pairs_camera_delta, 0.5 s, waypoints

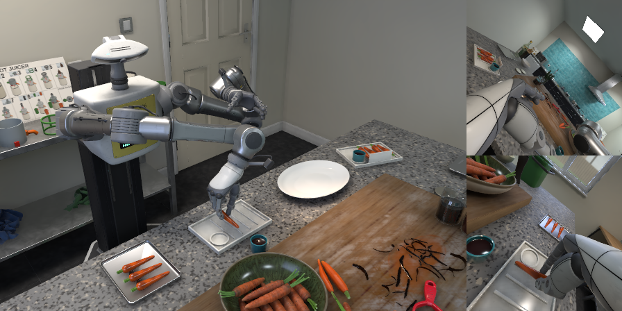R -24 171 1171, -1 87 49, -74 32 -59, 2, tips 17 38 134, 17 64 135, 7 49 68, -11 47 60. L 45 -163 1403, -7 55 -83, -100 -9 3, 104, tips 9 10 133, 25 -112 135, 6 -113 135, -11 -113 131. Base. Camera 777, 1 -87 -49

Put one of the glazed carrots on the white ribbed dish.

R: position x=-1 y=+24 z=+14 rotation rx=+0.0 ry=+0.4 rz=+0.3 grip=-2 thumb thumb_x=+0 thumb_y=+14 thumb_z=-5 index index_x=+2 index_y=-14 index_z=-5 middle middle_x=+0 middle_y=+0 middle_z=+0 ring ring_x=+0 ring_y=+0 ring_z=+0 | L: position x=+0 y=+0 z=+0 rotation rx=+0.1 ry=+0.0 rz=+0.0 | base forward=+0 left=+0 turn_left=+0.0
